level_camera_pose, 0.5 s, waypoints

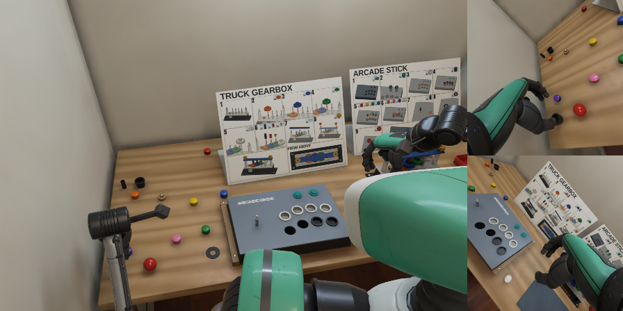R 349 584 644, 0 100 0, -51 0 86, 40, tips 15 19 124, 24 74 125, 6 74 125, -10 40 66, -22 39 59. L -282 689 514, -7 100 -3, 39 0 -92, 47, tips 15 -16 124, 24 -77 125, 6 -78 125, -10 -40 66, -21 -39 60. Base. Camera 789, -1 63 78, 100 2 0
R587646411500600500449500586040t500500500i500500500m500500500r500500500l500500500 L430672378493600497539500408047t500500500i500500500m500500500r500500500l500500500 B500500500

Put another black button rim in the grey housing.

Rt500499500r500500499 L425685373492600496541500409047 B501500500
